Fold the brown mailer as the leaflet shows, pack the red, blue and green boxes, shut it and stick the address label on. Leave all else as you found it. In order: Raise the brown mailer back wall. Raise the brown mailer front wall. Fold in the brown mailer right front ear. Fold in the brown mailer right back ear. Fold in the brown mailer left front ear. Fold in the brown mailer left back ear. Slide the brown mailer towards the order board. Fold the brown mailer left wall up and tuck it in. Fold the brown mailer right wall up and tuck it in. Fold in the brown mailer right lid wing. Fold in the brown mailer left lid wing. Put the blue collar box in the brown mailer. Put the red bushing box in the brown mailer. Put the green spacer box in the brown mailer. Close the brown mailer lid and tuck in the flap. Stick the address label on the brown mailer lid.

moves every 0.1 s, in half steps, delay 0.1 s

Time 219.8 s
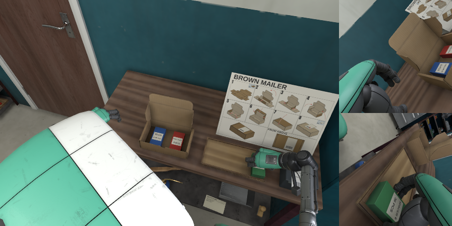C552 R592731361503593537402496518052t514509624i524576625m506576626r490540566l479539559e582668269 L442695388522588542432545442043t515483624i523425625m506424625r490460566l479461560e367668285

Rt501510499i500496499m500496499r500500497
R500500500i500496500r500501498l500501498
Rt501510500i500495500m500497500r500501498
Rt501511499m500496499r500501498l500501498
Rt501513499i500493499m500495499r500501498
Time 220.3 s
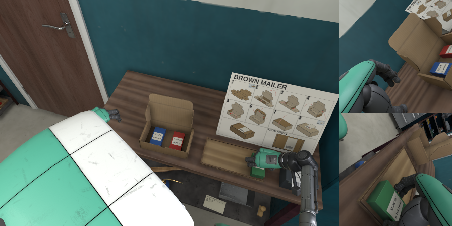C552 R592731361503593537402496518049t514513624i523577625m506576625r490541562l478540556e582668269 L442695388522588542432545442043t515483624i523425625m506424625r490460566l479461560e367668285

Rt501515498i500493499m500495499r500501498
hold
Rt501517498i499492499m500494499r500500498l500500499
Rt501518498i499491499l500501498
R498492499t501519497m500493498r499501498
R500480500t501521496i500490498m500493498
R493460502
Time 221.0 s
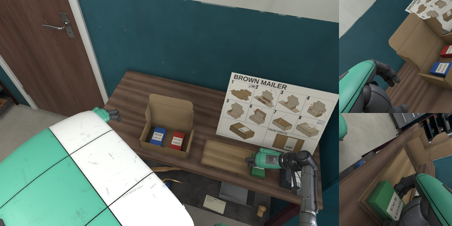C552 R592731361503593537402496518047t515514624i523576626m506575625r490542558l478541553e582668269 L442695388522588542432545442043t515483624i523425625m506424625r490460566l479461560e367668285

R482442502t501521496i499489498m500491498r500500498l500500499
R454444505
R423460508500502500500
R396478512499504502500
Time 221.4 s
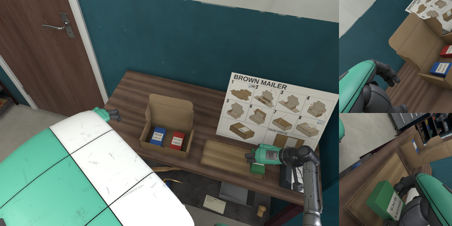C552 R588722362504593537402497518046t514515624i524576625m506576625r490542557l478541552e584667266 L442695388522588542432545442043t515483624i523425625m506424625r490460566l479461560e367668285

R387482513499504502500e493514485
R385484512501504503500e491512490
R385484512502504501500
R385484512502504501500
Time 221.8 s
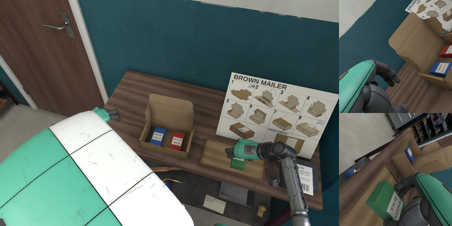C552 R567718364504593537402496521046t514515624i524576625m506576625r490542556l478541552e583670263 L442695388522588542432545442043t515483624i523425625m506424625r490460566l479461560e367668285

R387482513500504500500
R387482513500504500500
R388484515500504500500
R388488517
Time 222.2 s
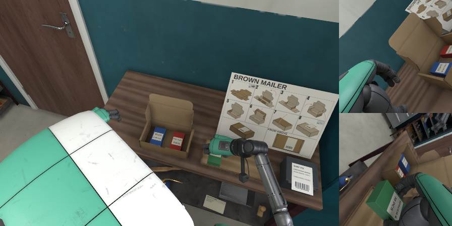C552 R544715367506593537403497524046t514515624i524576625m506576625r490542556l478541552e578674265 L442695388522588542432545442043t515483624i523425625m506424625r490460566l479461560e367668285

R389494524501502503500
R390498529501502503500
R392500534500502500500
R408502543500502500500
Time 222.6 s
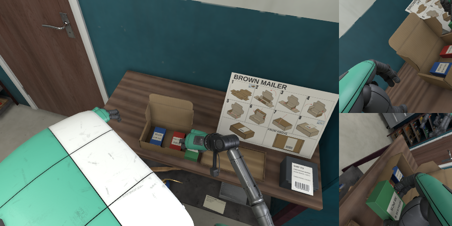C552 R521714372506593537403496526046t514515624i524576625m506576625r490542556l478541552e570678273 L442695388522588542432545442043t515483624i523425625m506424625r490460566l479461560e367668285

R432504559
R454506569t502521496r500501499l500501499
R467506575
R480504561
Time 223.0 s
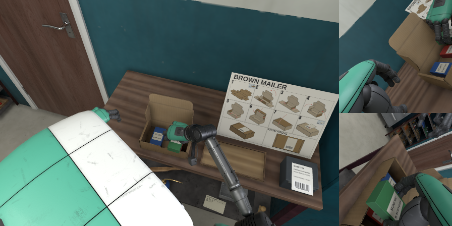C552 R506715383506593536404496527046t514515624i524576625m506576625r490543556l478542551e559678286 L442695388522588542432545442043t515483624i523425625m506424625r490460566l479461560e367668285

R493502531
hold
R501498498
hold
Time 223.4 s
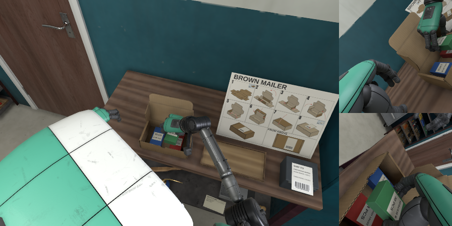C552 R503716391506593536404496526046t515515624i524576625m506576625r490543555l478542551e554676293 L442695388522588542432545442043t515483624i523425625m506424625r490460566l479461560e367668285

R502510501502498501500
R508532503503492499500
R510546501501490498500
R508542501
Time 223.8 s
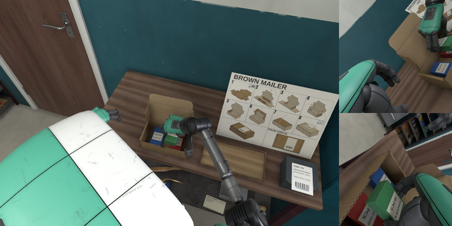C552 R504718391505593537403496524046t515515624i524576625m506576625r490543555l478542551e554677292 L442695388522588542432545442043t515483624i523425625m506424625r490460566l479461560e367668285

R504530499
R503522497
R501514498
hold
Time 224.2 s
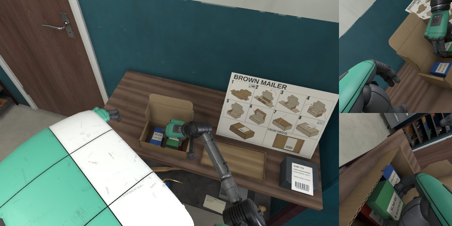C552 R505726392505593537402496522046t515515624i524576625m506576625r490543555l478542551e553677292 L442695388522588542432545442043t515483624i523425625m506424625r490460566l479461560e367668285

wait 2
R500502500t501511499i499494499m500495499
Rt500499500i500499500m500499500
Ri500501500m500501500
Rt500499500i500502500m500502500
Rt500499500i500503500m500503500
Rt500498500i500503500m500503500
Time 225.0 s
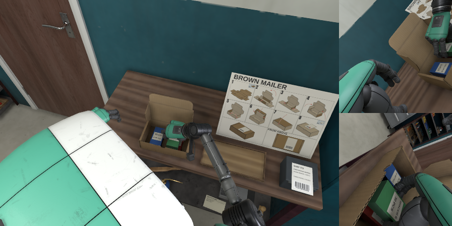C552 R505727391505593537402496522051t514512624i524578625m507578625r490543555l478542551e552677292 L442695388522588542432545442043t515483624i523425625m506424625r490460566l479461560e367668285

Rt500496500i500506500m500506500r500498504l501498503
R500498500t501498500l500499503
Rr500498507l500499503
Rl501497504
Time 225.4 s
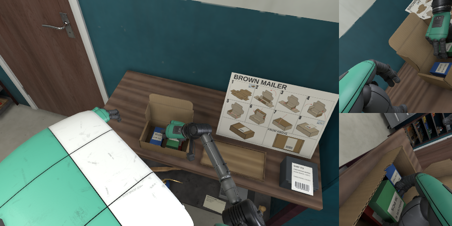C552 R505727391505593537402496522060t515509624i524584625m507583625r490541559l478541553e552677292 L442695388522588542432545442043t515483624i523425625m506424625r490460566l479461560e367668285

R498486499499502502500r500500502l501498504
R497466497499506502500r500500502
R492454493501514504500r500500502l501500502
R487456489500526506500
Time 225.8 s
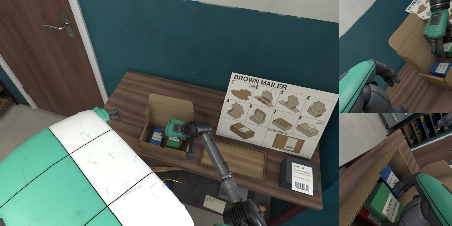C552 R504722391505593537403495524060t515509624i524584625m507584625r490540564l478539557e553677292 L442695388522588542432545442043t515483624i523425625m506424625r490460566l479461560e367668285

R479462486499534510500r500500502l500500502
R478466486499536510500
R481466487500536511500 L508490507494496500500
R491464490503534514500 L525474520482486498500
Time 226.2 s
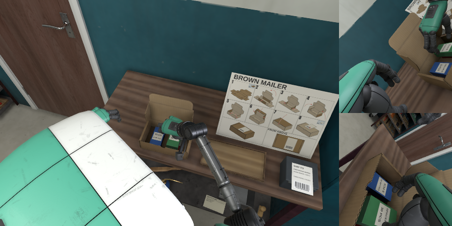C552 R501715388507593535412490546060t515509624i524584625m507584625r490540566l479539560e553680288 L442695388522588541432544441043t515483624i523425625m506424625r490460566l479461560e367668285

R500464494507532517500 L540460531472480496500
R504464495506532519500 L542456536467476497500
R502464494506532519500 L540456536467476497500
R501462496508532518500 L538454535469476497500
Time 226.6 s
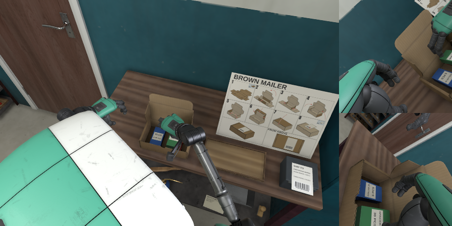C552 R500707387504593537427478564060t515509624i524584625m507584625r490540566l478539560e552684281 L449688393519595526442532425043t515483624i523425625m506424625r490460566l479461560e373674298

R501462496509530516500e494514476 L539456533469476497500
R500462494508530518500e495512479 L541456534469476497500
R504464495508532518500e490512480 L543456534467476497500
R503462497508532518500e485510482 L540456536469478497500
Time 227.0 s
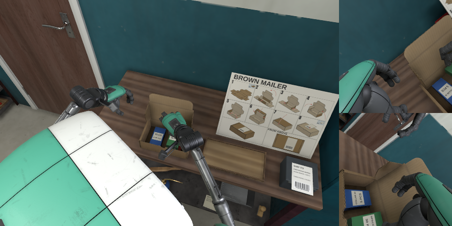C552 R500700386501591542446465577060t515509624i524584625m507584625r490540566l478539560e549687276 L457679399518598507457515411043t515483624i523425625m506424625r490460566l479461560e383674318

R505458504509532516500e488506492 L540456536470478496500
R507454511512532515500e489502500 L538458535470476496500
R509452516512532515500e489502507 L531466526475482498500
R512450521512530513500e487500512 L517480512487492500500
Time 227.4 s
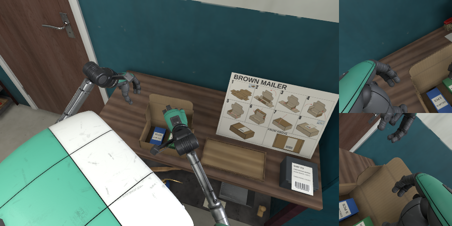C552 R502691388501588548469455584060t515509624i524584625m507584625r490540566l478539560e547689274 L466671406521597489472495404043t515483624i523425625m506424625r490460566l479461560e397670335

R512448521514530514500e486498516
R511448523514532514500e484496520
R512454526514532514500e482492526 L498500499
R514462537512532513500e482490534
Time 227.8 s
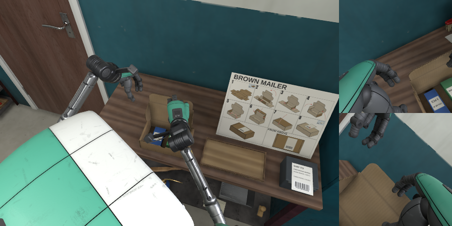C552 R505681392504583555492445583060t515509624i524584625m507584625r490540566l478539560e544689277 L467669406521597486473492404043t515483624i523425625m506424625r490460566l479461560e401668339

R515476548511530510500e487482542
R513490558508528507500e494474551
R512496549507522505500e502474543
Re502486524
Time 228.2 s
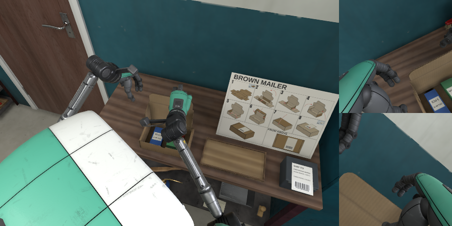C552 R508676403510580559513440579060t515509624i524584625m507584625r490540566l478539560e542685285 L467669406521597486473492404043t515483624i523425625m506424625r490460566l479461560e401668339

R502500505
R501500498500500500500
hold
hold
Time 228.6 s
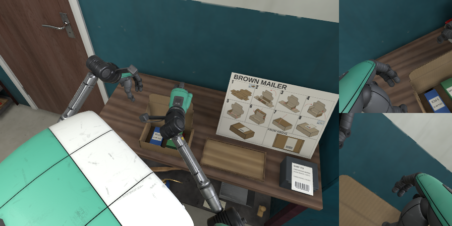C552 R508676404512579560516439578060t515509624i524584625m507584625r490540566l478539560e542683288 L467669406521597486473492404043t515483624i523425625m506424625r490460566l479461560e401668339

R500504500t500503500i500497500m500497500e506498502
R500508500t500506500i500495500m500495500e514496503
R502510501i500495500m500495500e516494504
R502510501500502500500t500505500i500495500m500495500e515492505
R499512502t500504500i500495500m500495500e515492505
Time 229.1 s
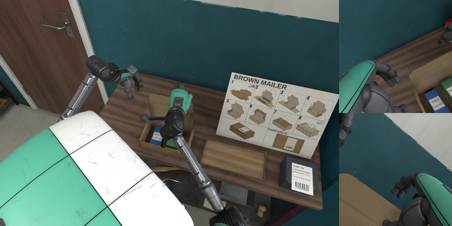C552 R509678405512579560516439578051t515514624i524580625m507579625r490540566l478539560e544683289 L467669406521597486473492404043t515483624i523425625m506424625r490460566l479461560e401668339

R499512502t500504500i500495500m500495500e515494505
R500510500t500504500i500495500m500495500e513494505
R502510501t500504500i500495500m500495500e514494503
R502510501t500504500i500495500m500495500e508496501
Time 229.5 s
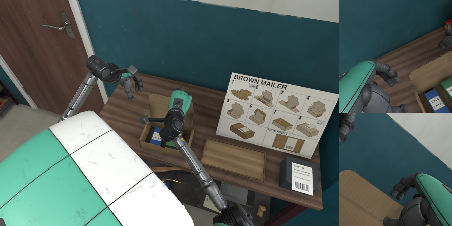C552 R508680405512579560517439577040t515518624i524574625m507573625r490540566l478539560e547681290 L467669406521597486473492404043t515483624i523425625m506424625r490460566l479461560e401669339

R500510500t500504500i500495500m500495500e503500499
R500506500t499504500i500495500m500495500e499500497
Rt499504500i500495500m500495500
Rt500504500i500495500m500495500
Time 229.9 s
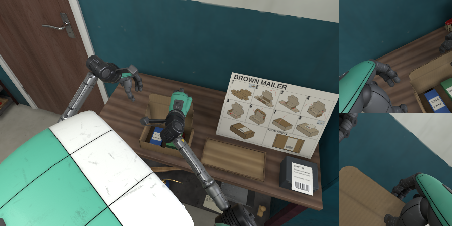C552 R509682405512579560517439578029t515523624i524567625m506567625r490540566l478539560e548681290 L467669406521597486473492404043t515483624i523425625m506424625r490460566l479461560e401668339

Rt500504500i500495500m500495500
Rt500505500i500495500m500495500
R499500497503502499500t500505500i500495500m500495500
R499502491516502497500t500505500i500495500m500495500
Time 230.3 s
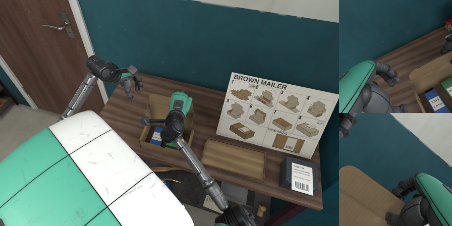C552 R509682405512579560517439578017t515528624i524561626m506560625r490540566l478539560e548681290 L467669406521597486473492404043t515483624i523425625m506424625r490460566l479461560e401668338

R495508483530500494500t500505500i500494500m500495500
R496512482539500493500t500505500i500494500m500495500
R497514486539500493500t500499500i500499499m500495500
R497518490539500493500t501511496i498491496m499496497r500500499l500500499e503514474
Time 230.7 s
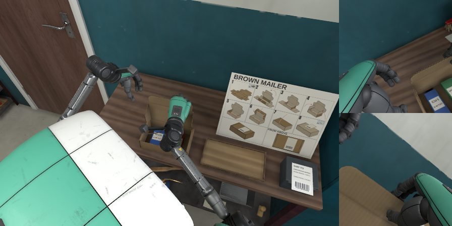C552 R508682403516567572515426566008t515532625i525558627m507554625r490540566l478539560e548684284 L467669406522597486473492404043t515483624i523425625m506424625r490460566l479461560e401668338

R498522493539500491500t502523492i496485494m499492495r500500497l501500497
R498522495539498491500t504530487i496481492m499489492
R499524497539498491500t504528488m499488493r500500497l501501497
R500528500539500491500t504526488i496483493r500500497l501501497
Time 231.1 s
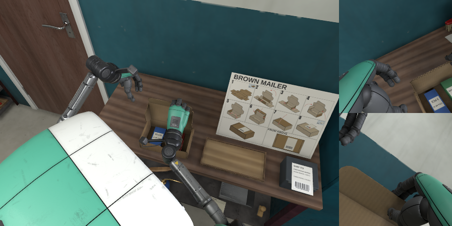C552 R508684402519545587511411543003t515536624i524556625m507552624r490540564l479539557e548686280 L467669406522597486473492404043t515483624i523425625m506424625r490460566l479461560e401668339

R501526504541500491500i496488495r500500497 L505502504
R502526507541500491500m499488493r500500497l500500498 L526516511499498502500
R504528508538500490500 L551530518499500504500
R505530510528500493500r500501497l500500498 L565536521498500506500
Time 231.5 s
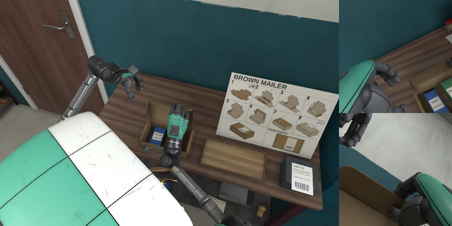C552 R508687402521517596505402517000t514539622i523553624m505552624r490540560l479540554e546685284 L469670407521597486474492404043t515483624i523425625m506424625r490460566l479461560e402668339

R506532513518498496500 L566536524498500506500
R507534515510500497500t505521491m503486492l500501498 L566536524498500506500
R507534515504500499500r500501498 L566538524499500504500
R504524512 L566538524499500504500
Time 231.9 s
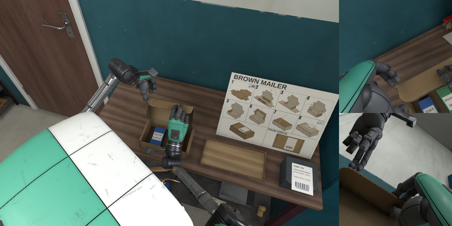C552 R509691404521501598501400501000t514540622i523553624m504553624r490541557l479540552e540682291 L482677411517597484474489404043t515483624i523425625m506424625r490460566l479461560e412668343

R500516506498500499500 L562538522499500504500
Rt502522489m497487493r499501499l500501500 L549536518499500504500
L531534513
L514530509
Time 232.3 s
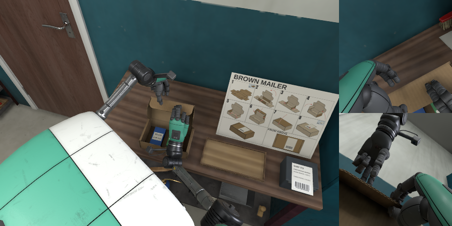C552 R509693405521500598500400500000t515540623i523552624m506552624r490542556l478541551e537681293 L494685415514597482474486404043t515483624i523425625m506424625r490460566l479461560e423666345

L506528506
Rm504486492 L501518503
hold
hold
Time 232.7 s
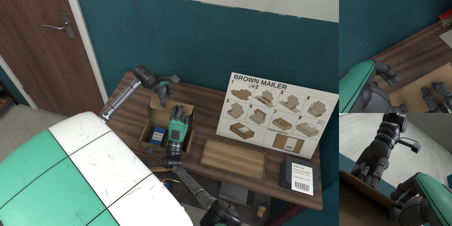C552 R509693405521500598500400500000t514539623i523552624m502552623r490543556l478542551e537681293 L496690416514597483474487404043t514483624i523425625m506424625r490460566l479461560e424667344

hold
R501508498t502512496i499495498m501493497 Lt501495500i500504500m500505500
R499510491t499500500i500499500m499500500
R494512468t500499500i500501500m499501500 L500502500t500495500i500504500m500505500
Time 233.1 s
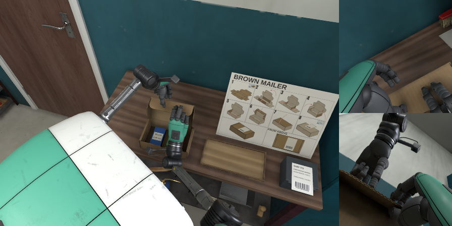C552 R509693405521500598500400500000t514539623i523552624m503552624r490543556l478542551e537681293 L496690416514597483474487404039t515481624i523427625m506427625r490460566l479461560e424667344

R494512445497498503500t500499500i500501500m500501500 L499500496t500495500i500504500m500504500
R519512428497492509500t500498499i500501499m500501499 L497500490
R551510423494484517500t500498499i500502499m500501499 L497502490t500495499i500501500
R582510425492478523500t500491500i501511500m500510500r500500503l500499503 L497504490t501486497i500504499m500506498r500499498l500500498
